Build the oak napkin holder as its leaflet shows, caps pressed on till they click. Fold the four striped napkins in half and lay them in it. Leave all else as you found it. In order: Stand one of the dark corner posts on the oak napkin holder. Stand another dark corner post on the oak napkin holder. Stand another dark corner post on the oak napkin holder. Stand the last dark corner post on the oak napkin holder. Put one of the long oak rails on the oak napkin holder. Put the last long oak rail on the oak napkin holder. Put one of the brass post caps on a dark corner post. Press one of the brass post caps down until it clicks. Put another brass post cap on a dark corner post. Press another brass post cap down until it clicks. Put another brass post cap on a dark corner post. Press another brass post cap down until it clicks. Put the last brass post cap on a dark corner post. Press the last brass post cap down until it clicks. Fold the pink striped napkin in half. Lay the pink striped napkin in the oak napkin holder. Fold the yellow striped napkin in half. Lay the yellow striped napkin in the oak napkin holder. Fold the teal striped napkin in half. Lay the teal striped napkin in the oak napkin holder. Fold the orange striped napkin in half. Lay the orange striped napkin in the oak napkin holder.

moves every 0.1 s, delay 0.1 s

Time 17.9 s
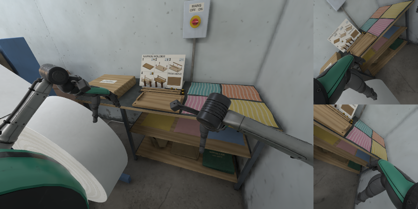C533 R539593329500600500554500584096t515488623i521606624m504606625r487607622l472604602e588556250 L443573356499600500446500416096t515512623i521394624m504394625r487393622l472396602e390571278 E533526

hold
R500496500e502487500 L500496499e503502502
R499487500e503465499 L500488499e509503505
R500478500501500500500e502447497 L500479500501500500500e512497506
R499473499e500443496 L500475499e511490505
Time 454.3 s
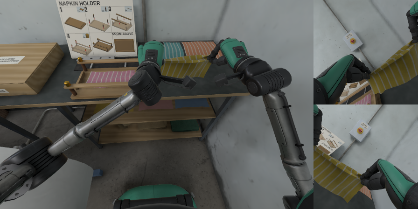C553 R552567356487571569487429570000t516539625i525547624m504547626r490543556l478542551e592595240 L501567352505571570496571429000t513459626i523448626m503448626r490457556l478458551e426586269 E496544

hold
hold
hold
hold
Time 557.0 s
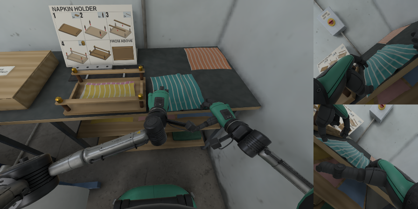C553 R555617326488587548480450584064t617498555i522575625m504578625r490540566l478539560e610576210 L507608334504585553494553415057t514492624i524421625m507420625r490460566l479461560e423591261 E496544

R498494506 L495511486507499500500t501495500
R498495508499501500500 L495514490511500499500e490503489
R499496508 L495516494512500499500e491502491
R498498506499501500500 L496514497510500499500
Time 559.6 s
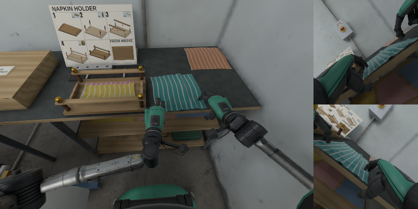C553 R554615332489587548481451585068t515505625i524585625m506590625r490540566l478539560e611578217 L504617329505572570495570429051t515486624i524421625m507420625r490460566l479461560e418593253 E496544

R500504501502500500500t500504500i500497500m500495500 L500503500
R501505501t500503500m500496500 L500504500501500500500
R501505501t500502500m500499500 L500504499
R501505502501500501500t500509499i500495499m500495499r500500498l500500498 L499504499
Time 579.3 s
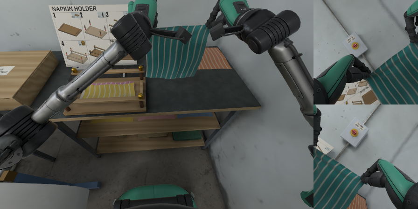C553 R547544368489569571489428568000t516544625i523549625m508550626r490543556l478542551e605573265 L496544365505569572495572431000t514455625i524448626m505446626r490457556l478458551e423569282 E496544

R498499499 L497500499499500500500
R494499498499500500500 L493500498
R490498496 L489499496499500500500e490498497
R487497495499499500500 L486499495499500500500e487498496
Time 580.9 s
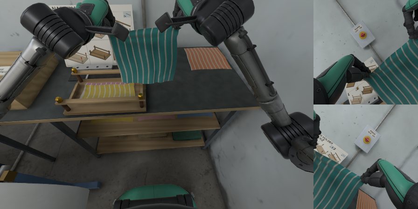C553 R514541360488576564486435575000t516544625i523549625m508550626r490543556l478542551e584574282 L463544356504576565496565424000t514454625i524448626m505446626r490457556l478458551e397566267 E496544

R466500497 L464500497498500500500e477489477
R466500497498500499500 L464500498497499500500e478488477
R466499497498500499500 L464499498
R466500498497500500500 L464499497497500500500
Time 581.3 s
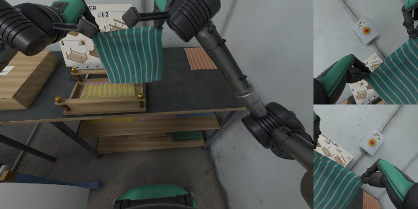C553 R500541359488578561485438577000t516544625i523549625m508550626r490543556l478542551e573572288 L449544355504578562496562422000t514454625i524448626m505446626r490457556l478458551e387562257 E496544

R466500497497500500500 L464500497497500500500
R466499498e478485512 L464500498497500500500
R466501500498500499500e483480513 L465501500498500500500
R469501503497500499500e481482511 L467502502497500500500
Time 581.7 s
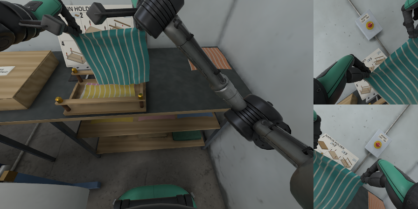C553 R486541357489581558485441579000t516544625i523549625m508550626r490543556l478542551e561569293 L434544354504580559496559420000t514454625i524448626m505446626r490457556l478458551e380556247 E496544

R476502505497500500500 L473502505497500500500
R483503507497500500500 L481503508497500501500
R487504509496500499500 L485503510497499501500
R489503511496500499500 L487504511496499500500
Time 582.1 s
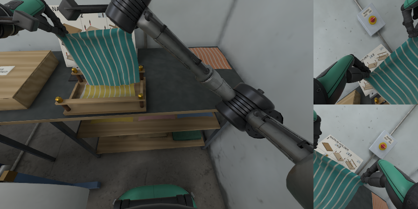C553 R475542359489583555484444581000t516544625i523549625m508550626r490543556l478542551e554563296 L424545355504583556495556418000t514454625i524448626m505446626r490457556l478458551e377551242 E496544

R491503510497500500500 L489504510496500500500
R492504509498500500500 L490503509
R494503508498500500500 L492502508498500500500
R495502507 L493502507
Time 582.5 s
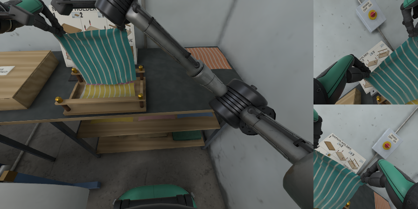C553 R471544363490586551484448584000t516544625i523549625m508550626r490543556l478542551e549561297 L419547359503585552495552415000t514454625i524448626m505446626r490457556l478458551e377551245 E496544

R497501505499500500500 L495502505499500500500
R498501504 L496502503499500501500
L498501502
L499500501
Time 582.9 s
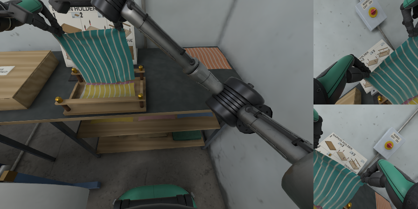C553 R469544365490586549484450585000t516544625i523549625m508550626r490543556l478542551e547560297 L417548361503586551495551414000t514454625i524448626m505446626r490457556l478458551e378552246 E496544

hold
hold
R501501501
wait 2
L499500501
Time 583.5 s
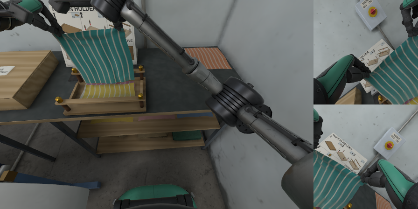C553 R468544365490586550484449585000t516544625i524549625m508550626r490543556l478542551e547560297 L417548361503586550495550414000t514454625i524448626m505446626r490457556l478458551e378552246 E496544

R501501501
R501502502 L499500502
R501503503499501500500 L499500503
R501504503 L499500503
R501504503 L500500503
R501504503 L500501503
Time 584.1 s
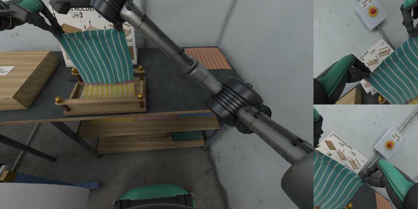C553 R468545366491587549484450585000t516544625i524549625m508550626r490543556l478542551e546560297 L417548362503586550495550414000t514454625i524448626m505446626r490457556l478458551e378552247 E496544

R501505503 L499502503
R501506502499500500500 L499504501499500500500
R502507500 L500505500
R502506499499500499500 L500506499499499500500
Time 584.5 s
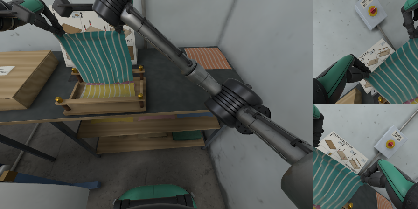C553 R468547366491587549484450585000t516544625i523549625m508550626r490543556l478542551e546561297 L416549363503587550495550414000t514454625i524448626m505446626r490457556l478458551e379553248 E496544

R501507498498500499500 L500507498498499500500
R501507497 L500507496498500500500
R502508495497500500500 L500508494497500500500
R502508494497500500500 L500508493497500500500
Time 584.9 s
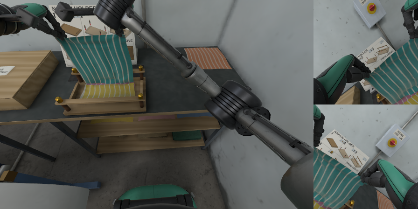C553 R468550365491588547483452586000t516544625i523549625m508550626r490543556l478542551e547562296 L417551362503588548495548412000t514454625i524448626m505446626r490457556l478458551e379553247 E496544

R501508493497500499500 L500508493497500500500
R501509493497500499500 L500509493497500500500
R501509492497500499500 L500510492497500500500
R501510491496500499500 L500510491496500501500
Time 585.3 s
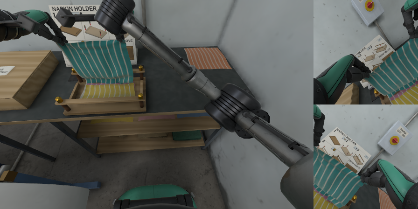C553 R468554362492590543483456588000t516544625i524549625m508550626r490543556l478542551e547564295 L417555359503590544495544411000t514454625i524448626m505446626r490457556l478458551e378552245 E496544

R501511491496500499500 L500510490496500501500
R501511490496501500500e503503499 L500511490496500500500
R501511490496501500500e503503499 L500512490496500500500
R501511489497500499500 L500511489496500500500
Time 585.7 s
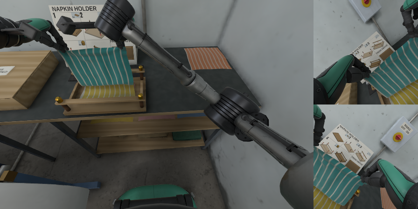C553 R468558358492592539483461590000t516544625i524549625m508550626r490543556l478542551e547566294 L417559355502592540495540408000t514454625i524448626m505446626r490457556l478458551e376551242 E496544

R501512489496500499500 L500512488496500500500
R502512488496500499500 L501512488496500500500
R502511488496500499500 L501513488496500500500
R502512488497500499500 L500513488496500500500
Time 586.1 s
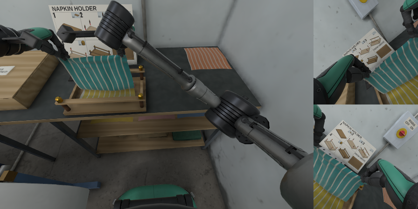C553 R469563354493594534483465592000t516544625i524549625m508550626r490543556l478542551e548568293 L417564350502594535495535407000t514454625i524448626m505446626r490457556l478458551e375549238 E496544

R501512489497500499500 L500513488496500500500
R501512488496500499500 L500512488496500501500
R501512488496500499500 L501512488496500501500
R501512488496500499500 L501512487496500500500
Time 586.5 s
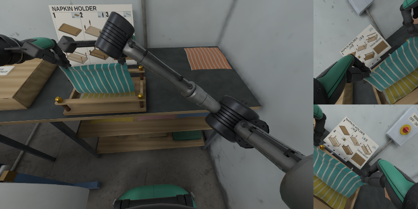C553 R469568349494595529482470594000t516544625i524549625m508550626r490543556l478542551e549571291 L418569345502595530495530405000t514454625i524447626m505446626r490457556l478458551e374546234 E496544

R501512488497500499500 L500512487496500500500
R501512487497500499500 L500512487497500500500
R501511488496500499500 L500512488496500500500
R501509490 L500510489
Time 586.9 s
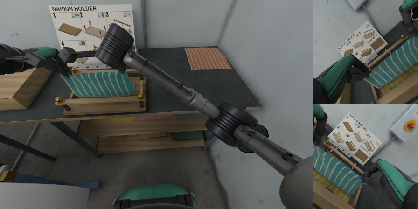C553 R469573344495597525482474595000t516544625i524549625m508550626r490543556l478542551e549574290 L418574340502597526495526404000t514454625i524447626m505446626r490457556l478458551e372542231 E496544

R501508491497500500500 L500509491497500500500
R501506493 L500507493
R501504495 L500505495498500500500
R500502498499500499500
